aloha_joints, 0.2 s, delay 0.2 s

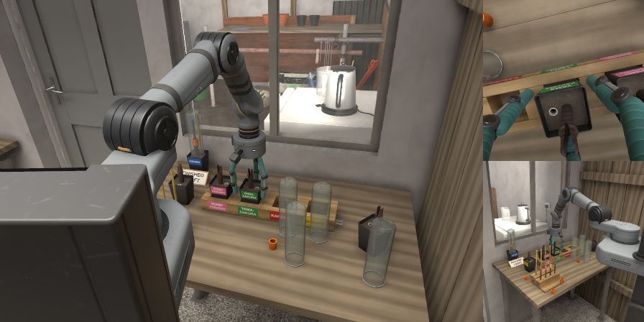R joints 3 20 67 80 -10 38 -48, 615 -175 86, 0 0 -100, -26 97 0, 94. Torso joints 884. Base. Camera -339 -234 723, 87 8 -48, 6 -100 -5
[0.045, 0.354, 1.178, 1.399, -0.170, 0.660, -0.831, 0.73, 0.884, 0.000, 0.000, 0.000]

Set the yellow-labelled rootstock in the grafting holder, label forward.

[0.044, 0.356, 1.139, 1.422, -0.174, 0.678, -0.837, 0.73, 0.884, 0.000, 0.000, 0.000]
